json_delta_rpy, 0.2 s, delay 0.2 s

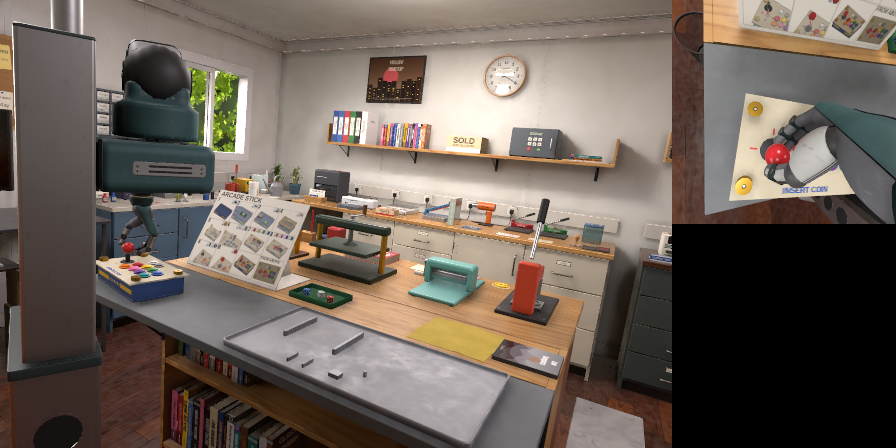R 128 582 109, -56 23 -80, 74 -30 -60, 28, tips 16 24 124, 25 67 125, 7 67 125. Base. Camera -138 -836 452, 58 80 -16, 82 -57 9

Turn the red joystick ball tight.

{"arm": {"position": {"x": -1.3, "y": -1.0, "z": -0.1}, "rotation": {"roll": 0.1, "pitch": 0.1, "yaw": -18.0}, "grip": 0.14}}
